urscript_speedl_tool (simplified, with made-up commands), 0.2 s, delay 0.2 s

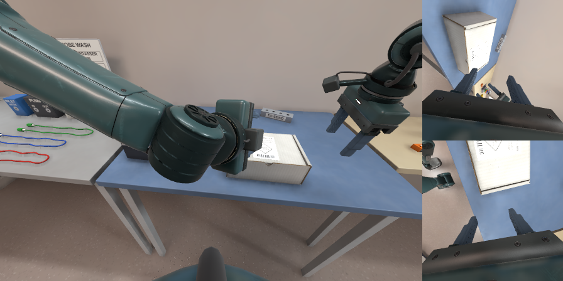R 320 226 304, 2 99 17, 10 -17 98, 69. L 85 187 272, 53 44 73, 8 -88 47, 66. Base. Head 0 37. Camera 1250, 0 60 80, 100 0 0

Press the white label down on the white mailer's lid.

halt
